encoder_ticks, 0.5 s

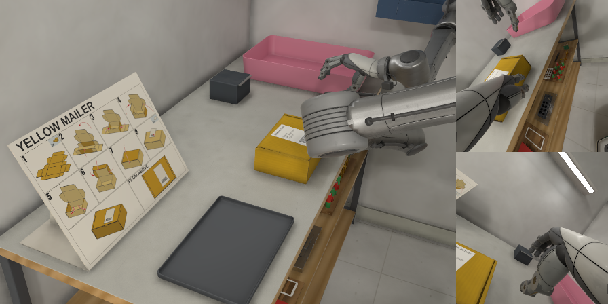R joints 34 72 -82 131 -30 -84 114, 544 -317 958, 57 -14 -81, 78 -21 59, 62, tips 12 12 134, 25 90 136, 6 91 136, -11 91 131. L joints 68 22 -107 119 20 -66 90, 414 -102 824, -8 7 -99, -74 67 10, 40, tips 30 -104 101, 29 -155 105, 5 -165 110, -20 -155 107. Torso joints 777. Base. Camera 354 1014 1512, 31 -80 -52, -93 -37 2
2434,2862,1111,3539,1710,1088,3347,62,12,12,134,25,90,136,6,91,136,-11,91,131,2825,2303,834,3396,2277,1292,3074,40,30,-104,101,29,-155,105,5,-165,110,-20,-155,107,777,0,0,2048

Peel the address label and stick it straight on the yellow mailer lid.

2434,2861,1111,3537,1710,1088,3347,62,12,12,134,25,90,136,6,91,136,-11,90,131,2884,2411,848,3562,2302,1258,3074,40,31,-105,102,29,-155,105,5,-165,110,-20,-157,105,778,0,0,2048
